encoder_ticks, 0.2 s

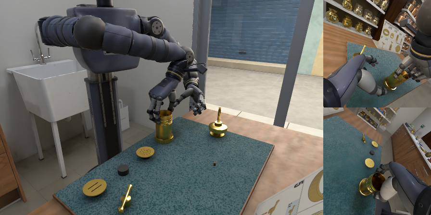R joints 92 -2 -107 81 86 -111 167, 487 -11 903, 1 -2 -100, 7 -100 2, 48, tips 5 15 123, 25 78 125, 7 79 125, -9 40 57, -21 40 52. L joints 3 52 -31 124 28 -22 92, 466 108 901, 19 -89 -41, -98 -20 0, 82, tips 15 2 124, 24 -95 125, 6 -95 125, -10 -40 66, -21 -39 59. Torso joints 679. Camera 1012 -408 1214, -74 55 -39, 60 80 -1
3089,2030,832,2965,3024,790,3946,48,5,15,123,25,78,125,7,79,125,-9,40,57,-21,40,52,2080,2634,1690,3459,2368,1793,3089,82,15,2,124,24,-95,125,6,-95,125,-10,-40,66,-21,-39,59,679

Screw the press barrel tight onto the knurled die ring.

3075,2026,853,2927,3048,763,3986,33,16,45,117,22,62,123,6,64,122,-10,41,56,-21,41,51,2089,2640,1695,3471,2376,1780,3095,82,15,3,124,24,-96,125,6,-95,125,-10,-41,65,-21,-39,59,670
